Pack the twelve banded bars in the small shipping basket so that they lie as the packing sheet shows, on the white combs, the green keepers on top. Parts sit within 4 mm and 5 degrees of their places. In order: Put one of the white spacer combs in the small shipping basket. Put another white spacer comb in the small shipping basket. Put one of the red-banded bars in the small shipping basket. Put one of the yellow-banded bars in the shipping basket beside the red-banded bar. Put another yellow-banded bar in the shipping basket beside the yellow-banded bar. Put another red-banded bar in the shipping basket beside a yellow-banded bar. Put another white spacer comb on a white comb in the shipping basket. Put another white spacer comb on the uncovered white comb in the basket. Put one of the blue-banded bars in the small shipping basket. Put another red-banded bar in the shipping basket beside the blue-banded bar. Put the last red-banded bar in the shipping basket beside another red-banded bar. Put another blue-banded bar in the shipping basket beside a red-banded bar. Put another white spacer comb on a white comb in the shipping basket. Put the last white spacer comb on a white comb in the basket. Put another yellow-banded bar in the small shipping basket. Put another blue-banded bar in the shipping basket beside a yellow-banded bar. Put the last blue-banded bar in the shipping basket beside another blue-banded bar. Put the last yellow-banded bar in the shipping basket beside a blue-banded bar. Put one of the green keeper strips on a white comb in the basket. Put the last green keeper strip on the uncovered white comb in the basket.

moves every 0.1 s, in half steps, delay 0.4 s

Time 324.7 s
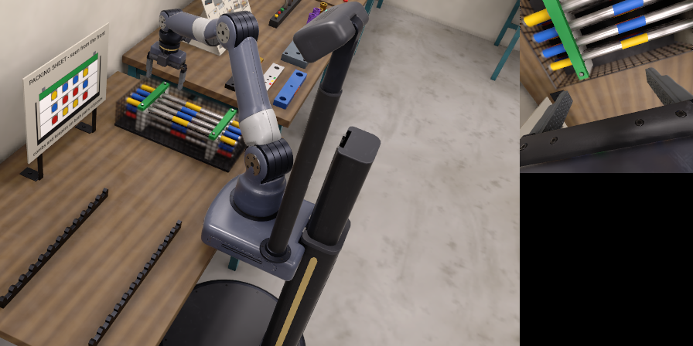C540 R473778668500600500594500466110e521684608

hold
hold
hold
hold
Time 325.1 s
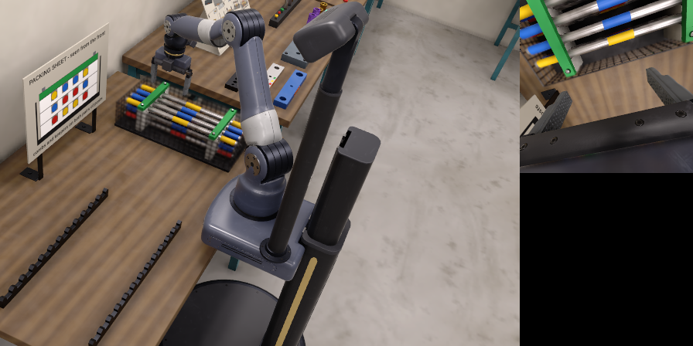C540 R476778664500600500594500466110e523681605

hold
hold
hold
hold
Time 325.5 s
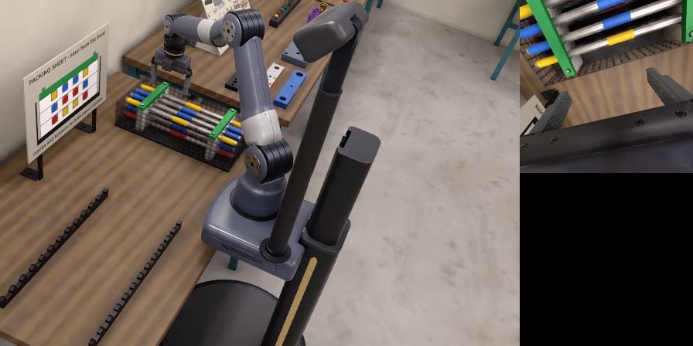C540 R476778664500600500594500466110e523682606

hold
hold
hold
hold
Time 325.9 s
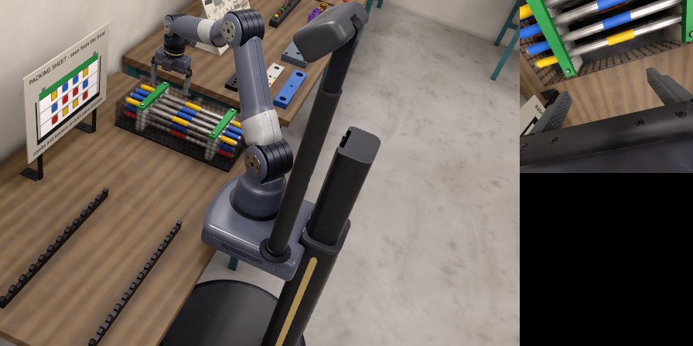C540 R476778664500600500594500466110e523682606

done
